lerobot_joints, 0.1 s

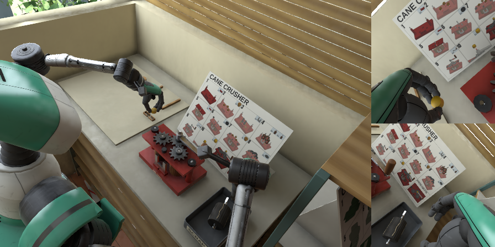R joints 127 97 -84 120 94 -83 15, 430 -376 258, -1 0 -100, 98 18 -1, 44, tips 15 17 124, 23 76 126, 6 77 126, -10 40 66, -21 39 59. L joints 113 46 -92 109 71 -70 53, 560 92 164, -1 -1 -100, -97 25 1, 13, tips 16 -35 123, 24 -65 125, 6 -61 125, -10 -43 56, -22 -41 51. Torso joints 180. Base. Camera 9 -489 846, 59 44 -68, 66 -74 9
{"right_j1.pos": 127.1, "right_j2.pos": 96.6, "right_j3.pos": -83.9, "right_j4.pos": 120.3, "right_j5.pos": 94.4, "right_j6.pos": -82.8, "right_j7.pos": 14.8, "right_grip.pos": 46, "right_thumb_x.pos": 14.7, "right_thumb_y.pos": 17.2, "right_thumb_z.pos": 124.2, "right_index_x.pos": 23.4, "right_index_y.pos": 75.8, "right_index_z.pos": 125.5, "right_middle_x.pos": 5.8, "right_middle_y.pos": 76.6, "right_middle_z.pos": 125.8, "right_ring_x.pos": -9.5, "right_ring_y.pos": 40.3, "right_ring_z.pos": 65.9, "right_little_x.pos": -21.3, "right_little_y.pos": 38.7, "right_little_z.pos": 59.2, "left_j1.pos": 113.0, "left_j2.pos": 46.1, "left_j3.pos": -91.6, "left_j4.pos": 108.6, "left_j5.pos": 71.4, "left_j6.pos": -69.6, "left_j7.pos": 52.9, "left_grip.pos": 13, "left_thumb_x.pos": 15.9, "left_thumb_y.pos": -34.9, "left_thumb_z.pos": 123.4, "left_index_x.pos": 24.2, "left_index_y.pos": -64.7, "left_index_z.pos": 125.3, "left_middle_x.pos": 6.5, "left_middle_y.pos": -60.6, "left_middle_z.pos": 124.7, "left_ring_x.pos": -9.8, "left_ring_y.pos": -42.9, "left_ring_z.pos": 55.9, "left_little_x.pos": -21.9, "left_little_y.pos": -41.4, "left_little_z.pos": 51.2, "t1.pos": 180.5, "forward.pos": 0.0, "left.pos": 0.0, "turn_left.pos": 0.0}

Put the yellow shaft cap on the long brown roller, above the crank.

{"right_j1.pos": 127.1, "right_j2.pos": 96.7, "right_j3.pos": -83.9, "right_j4.pos": 120.3, "right_j5.pos": 94.5, "right_j6.pos": -82.7, "right_j7.pos": 14.8, "right_grip.pos": 46, "right_thumb_x.pos": 15.0, "right_thumb_y.pos": 16.5, "right_thumb_z.pos": 124.5, "right_index_x.pos": 23.3, "right_index_y.pos": 75.8, "right_index_z.pos": 125.6, "right_middle_x.pos": 5.8, "right_middle_y.pos": 76.9, "right_middle_z.pos": 125.6, "right_ring_x.pos": -9.6, "right_ring_y.pos": 40.4, "right_ring_z.pos": 65.7, "right_little_x.pos": -21.2, "right_little_y.pos": 38.7, "right_little_z.pos": 59.2, "left_j1.pos": 114.7, "left_j2.pos": 38.0, "left_j3.pos": -90.5, "left_j4.pos": 106.1, "left_j5.pos": 73.0, "left_j6.pos": -71.4, "left_j7.pos": 55.1, "left_grip.pos": 0, "left_thumb_x.pos": 17.7, "left_thumb_y.pos": -45.6, "left_thumb_z.pos": 120.1, "left_index_x.pos": 22.7, "left_index_y.pos": -56.0, "left_index_z.pos": 122.6, "left_middle_x.pos": 6.4, "left_middle_y.pos": -58.0, "left_middle_z.pos": 123.6, "left_ring_x.pos": -10.0, "left_ring_y.pos": -42.3, "left_ring_z.pos": 56.2, "left_little_x.pos": -21.2, "left_little_y.pos": -40.6, "left_little_z.pos": 52.0, "t1.pos": 180.8, "forward.pos": 0.0, "left.pos": 0.0, "turn_left.pos": 0.0}
